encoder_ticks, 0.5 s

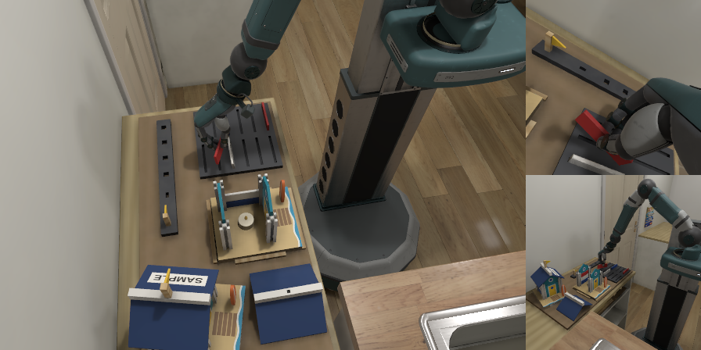R joints 89 46 111 -5 17, 98 -527 965, 17 14 -97, -21 -96 -18, 2, tips 16 38 125, 21 57 125, 4 55 126. Torso joints 807. Base. Camera 716 -543 1741, -54 11 -83, 19 98 1
3055,2574,3308,1996,2240,2,16,38,125,21,57,125,4,55,126,807,0,0,2048

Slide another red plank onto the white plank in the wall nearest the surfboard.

3029,2511,3300,2146,2493,0,16,43,124,21,55,125,4,53,125,807,0,0,2048
